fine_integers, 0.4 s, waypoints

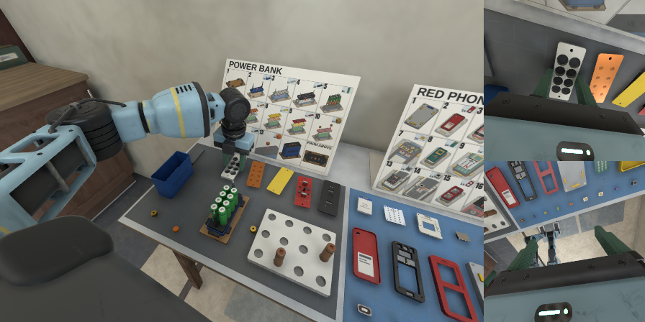R 371 -313 229, 0 0 -100, 0 -100 0, 110. L 596 276 22, 0 2 -100, 9 -100 -2, 43. Base. Head 28 43. Camera 203 39 465, 64 34 -68, 47 -88 0
37110,-31286,22858,-31405,36,14,11000,59620,27645,2225,-31217,-1369,64,4335,0,0,0,4900,7517

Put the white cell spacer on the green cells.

37113,-31283,22852,-31405,35,17,11000,59618,27658,3071,-31217,-1370,45,3389,-1,-16,1,4893,7516
